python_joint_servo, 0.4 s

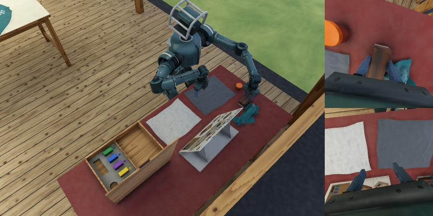R joints 129 58 -106 123 116 -93 63, 347 -222 191, 0 1 -100, 0 100 1, 76. L joints 89 11 -91 53 -91 88 126, 595 79 38, 1 0 -100, 99 -11 1, 46. Torso joints 288. Base. Camera 875 -1127 1485, -40 40 -82, 74 67 -3
right.servo_j([2.245, 1.015, -1.855, 2.146, 2.024, -1.622, 1.091])
right.gripper.move(0.076)
left.servo_j([1.545, 0.187, -1.584, 0.927, -1.584, 1.533, 2.198])
left.gripper.move(0.046)
torso.move(0.288)
base.move(0.000, 0.000, 0.000)

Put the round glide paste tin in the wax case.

right.servo_j([2.245, 1.016, -1.854, 2.147, 2.024, -1.622, 1.092])
left.servo_j([1.561, 0.189, -1.579, 0.932, -1.578, 1.550, 2.201])
left.gripper.move(0.040)
